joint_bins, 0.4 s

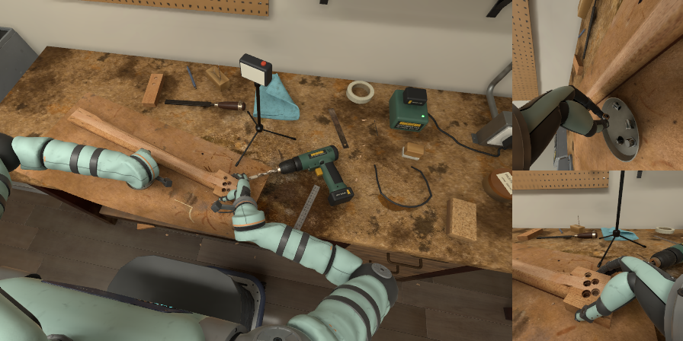R joints 33 44 -66 123 15 -68 143, 401 -39 26, 19 68 -71, 96 -27 0, 67, tips 12 -1 105, 17 79 106, 4 79 105. L joints 65 52 -85 119 85 -134 139, 406 242 40, -16 47 -87, -96 -28 2, 0, tips 13 -31 104, 14 -48 105, 5 -37 57. Torso joints 334. Base. Camera 119 -211 750, 44 12 -89, 20 -98 -4

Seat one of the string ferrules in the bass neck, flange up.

128 128 128 128 128 128 128 166 128 128 128 128 128 128 128 128 128 123 138 159 143 113 181 74 0 128 128 128 128 128 128 128 128 128 128 128 128 128
